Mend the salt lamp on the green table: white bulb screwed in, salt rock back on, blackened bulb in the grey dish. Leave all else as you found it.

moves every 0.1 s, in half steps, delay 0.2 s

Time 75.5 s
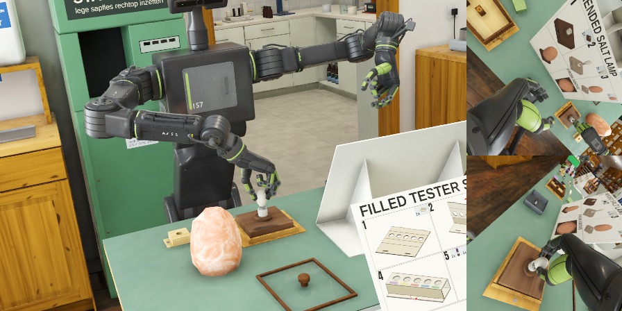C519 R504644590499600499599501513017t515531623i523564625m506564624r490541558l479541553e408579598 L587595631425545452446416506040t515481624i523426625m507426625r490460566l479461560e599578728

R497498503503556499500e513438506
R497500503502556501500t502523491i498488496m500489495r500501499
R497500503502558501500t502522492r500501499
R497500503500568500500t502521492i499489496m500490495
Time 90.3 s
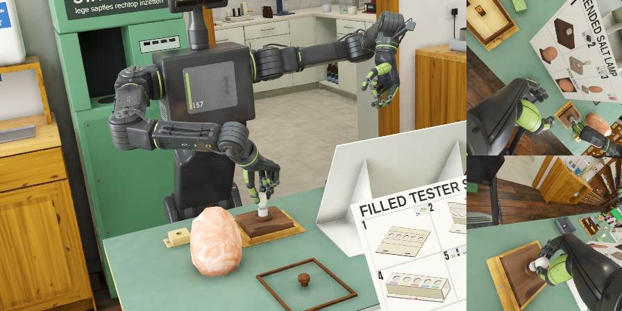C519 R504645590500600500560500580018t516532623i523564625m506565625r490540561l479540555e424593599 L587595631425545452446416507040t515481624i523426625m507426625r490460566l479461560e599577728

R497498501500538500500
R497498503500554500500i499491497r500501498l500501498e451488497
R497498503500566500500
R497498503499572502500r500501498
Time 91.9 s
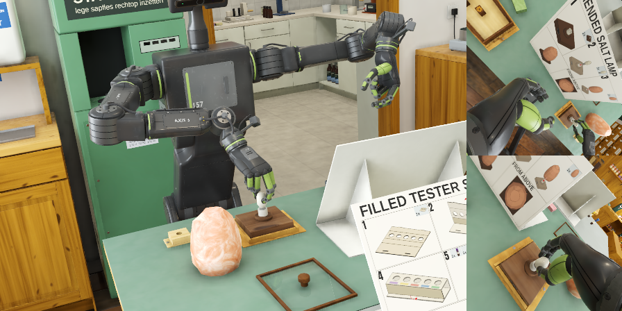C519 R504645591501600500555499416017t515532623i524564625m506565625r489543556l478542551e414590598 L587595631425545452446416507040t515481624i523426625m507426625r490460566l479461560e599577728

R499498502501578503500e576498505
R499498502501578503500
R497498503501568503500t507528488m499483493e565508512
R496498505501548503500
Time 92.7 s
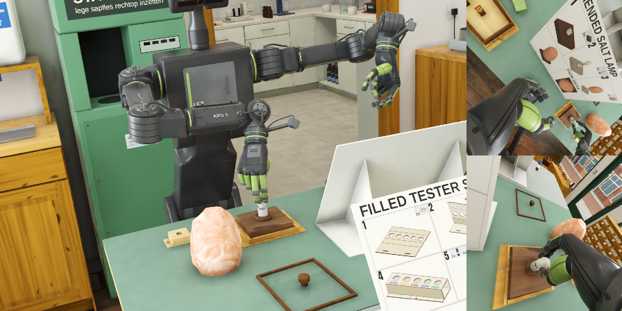C519 R505645591501600498484499401016t509533623i524562624m505567625r489543556l478542551e434591600 L588595631424545452446416507040t515481624i523426625m507426625r490460566l479461560e599577728

hold
hold
Rt507516494i498493497m501490496
R497496503t501502500i500499500m500499500
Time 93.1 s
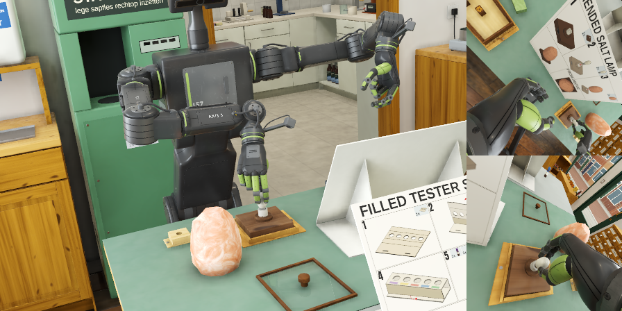C519 R505645591501600499489499401016t511533623i524562624m505566625r489543556l478542551e433591600 L587595631425545452446416507040t515481624i523426625m507426625r490460566l479461560e599577728

Rt500498500i500502500m500502500
Rt500496500i500504500m499503500
Rt501489500i500509500m500508500r500499502l500500501
Rt502482501i500518501m501517500r500499504l501499504
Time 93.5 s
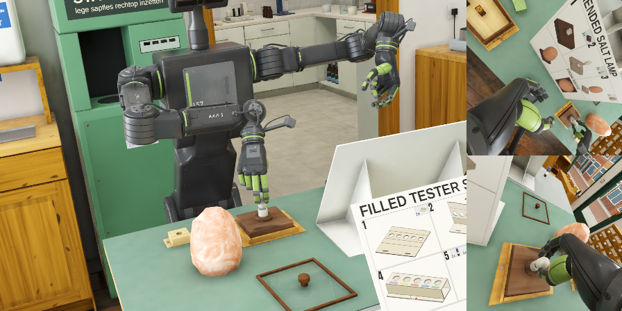C519 R505645591501600499489499401022t511530623i524565625m505569625r489543556l478542551e433591600 L587595631425545452446416507040t515481624i523426625m507426625r490460566l479461560e599577728

Rt503486501i499514501m501512500r500498507l501497504
Ri499507500m501504500l500499504
Rt502498500r500500502l500500503
Ri500499500r500500502l500500503
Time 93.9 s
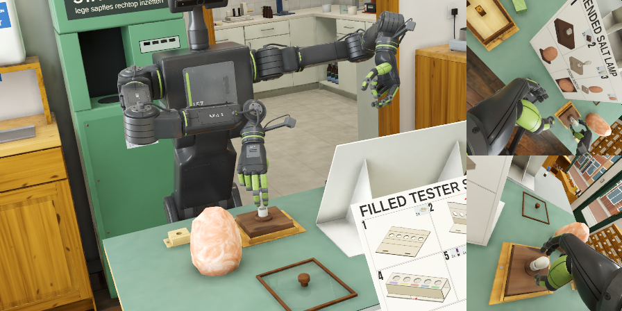C519 R505645591501600499488499401052t514514624i524581625m506582625r490540562l478539555e433591600 L587595631425545452446416507040t515481624i523426625m507426625r490460566l479461560e599577728

Rr500500502l501500502
Rr500499503
Rr500500502l501500501
R497496501
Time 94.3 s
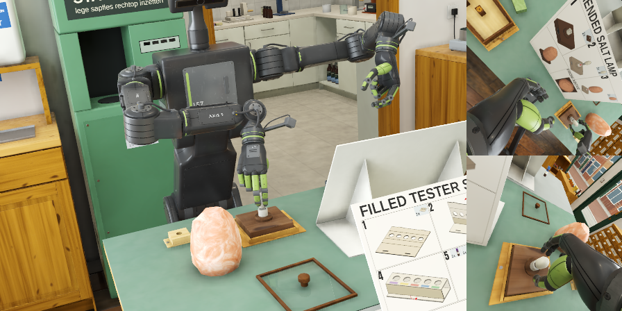C519 R505645591501600499488499401051t515514624i524580625m506580625r490540565l478540558e433591600 L587595631425545452446416507040t515481624i523426625m507426625r490460566l479461560e599577728

R497490501
R497478501l500499501
R496462501500504500500
R496446501500512500500e509464499
R497436501502522501500e521438500
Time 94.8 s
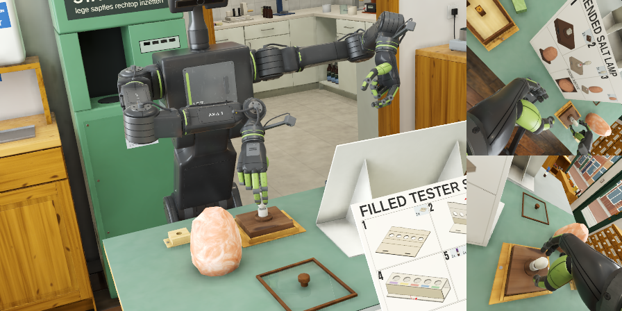C519 R505642591501600499488499401051t515514624i524580625m506580625r490540566l478539559e433589599 L587595631425545452446416507040t515481624i523426625m507426625r490460566l479461560e599577728

R500432500502532501500e534422506 Le501502496
R497438501501538503500e538428512
R497442501502538501500e533434515
R497452501502532501500e527448515
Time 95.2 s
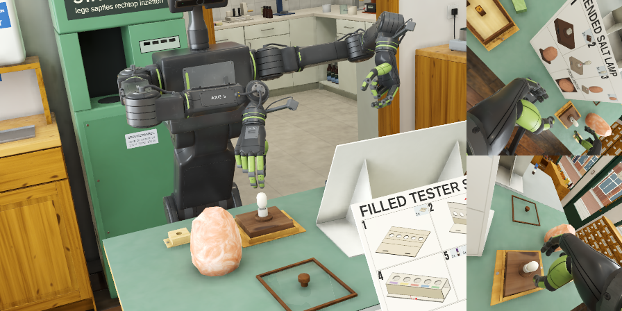C519 R505629591501600500470500405051t515514624i524580625m506580625r490540566l478539560e438575600 L587595631425545452446416507040t515481624i523426625m507426625r490460566l479461560e599577728

R496462499500526500500e523458514
R496474501500518500500e517468512
Re510482507
hold
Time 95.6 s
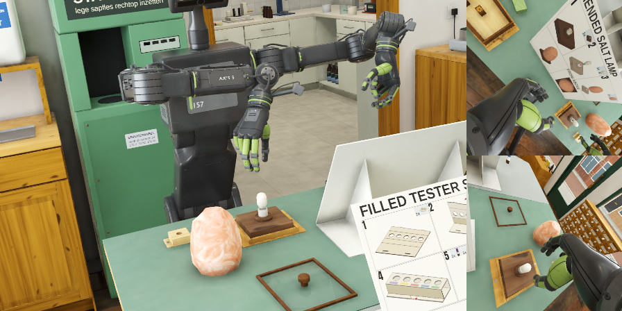C519 R505620591500600500449500414051t515514624i524580625m506580625r490540566l478539560e442565603 L587595631425545452446416507040t515481624i523426625m507426625r490460566l479461560e599577728

hold
hold
Lt502499500i501496501
Lt520494500i503480500m500488503r500501504
R497498501 Lt543470491i506457492m500465503r499495529l500500513
